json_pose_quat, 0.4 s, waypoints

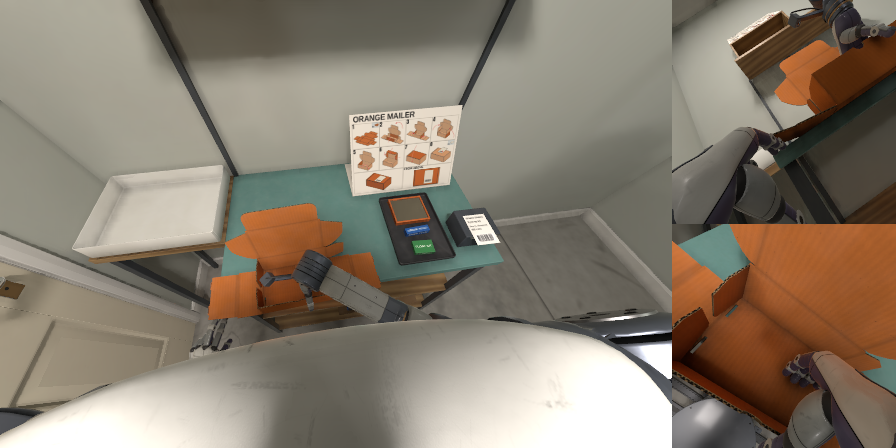R 318 39 886, -40 4 -92, 92 4 -40, 84, tips 15 -3 124, 22 98 125, 4 95 125, -12 97 121, -28 97 106. L 263 312 805, 84 -18 -51, -50 10 -86, 95, tips 15 8 124, 23 -101 126, 6 -102 126, -10 -41 66, -21 -39 59. Base. Head -9 57. Camera 116 -11 1567, 54 -8 -84, -15 -99 0
{"right": {"position": [0.318, 0.039, 0.886], "rotation": [0.159, -0.680, -0.704, 0.128], "gripper": 0.084, "thumb": [0.015, -0.003, 0.124], "index": [0.022, 0.098, 0.125], "middle": [0.004, 0.095, 0.125], "ring": [-0.012, 0.097, 0.121], "little": [-0.028, 0.097, 0.106]}, "left": {"position": [0.263, 0.312, 0.805], "rotation": [0.313, -0.547, 0.674, -0.386], "gripper": 0.095, "thumb": [0.015, 0.008, 0.124], "index": [0.023, -0.101, 0.126], "middle": [0.006, -0.102, 0.126], "ring": [-0.010, -0.041, 0.066], "little": [-0.021, -0.039, 0.059]}, "base": [0.000, 0.000, 0.000], "head": [-0.151, 1.001]}

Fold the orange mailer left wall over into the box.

{"right": {"position": [0.313, 0.038, 0.874], "rotation": [0.175, -0.676, -0.701, 0.145], "gripper": 0.091, "thumb": [0.015, -0.002, 0.124], "index": [0.022, 0.100, 0.124], "middle": [0.004, 0.111, 0.125], "little": [-0.028, 0.098, 0.106]}, "left": {"position": [0.263, 0.298, 0.866], "rotation": [0.228, -0.584, 0.697, -0.348], "gripper": 0.054, "thumb": [0.016, -0.021, 0.127], "index": [0.023, -0.084, 0.127], "middle": [0.006, -0.089, 0.125], "ring": [-0.010, -0.040, 0.062], "little": [-0.021, -0.040, 0.056]}, "head": [-0.150, 1.000]}
